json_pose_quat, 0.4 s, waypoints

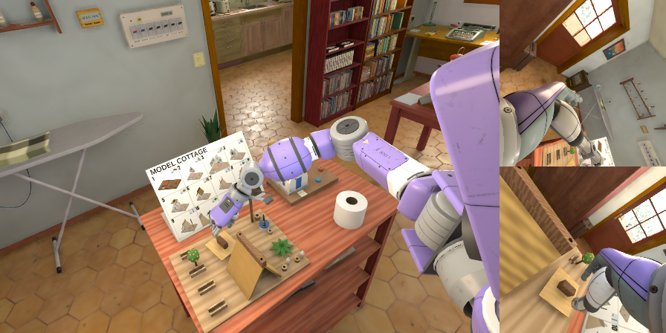R 555 -412 895, 23 -19 -95, 67 74 2, 25, tips 15 19 125, 15 75 126, 6 44 74, -10 41 66. L 481 96 1269, 29 -95 -5, -90 -30 31, 96, tips 15 12 123, 21 -106 124, 4 -106 125, -13 -107 122. Base. Camera 379 162 1597, 10 -79 -61, -100 -7 -7
{"right": {"position": [0.555, -0.412, 0.895], "rotation": [0.144, 0.354, 0.923, -0.047], "gripper": 0.025, "thumb": [0.015, 0.019, 0.125], "index": [0.015, 0.075, 0.126], "middle": [0.006, 0.044, 0.074], "ring": [-0.010, 0.041, 0.066]}, "left": {"position": [0.481, 0.096, 1.269], "rotation": [0.491, 0.645, -0.333, 0.482], "gripper": 0.096, "thumb": [0.015, 0.012, 0.123], "index": [0.021, -0.106, 0.124], "middle": [0.004, -0.106, 0.125], "ring": [-0.013, -0.107, 0.122]}, "base": [0.000, 0.000, 0.000]}

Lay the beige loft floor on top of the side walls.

{"right": {"position": [0.562, -0.406, 0.875], "rotation": [0.149, 0.351, 0.923, -0.048], "ring": [-0.010, 0.041, 0.065]}, "left": {"position": [0.480, 0.096, 1.269]}}
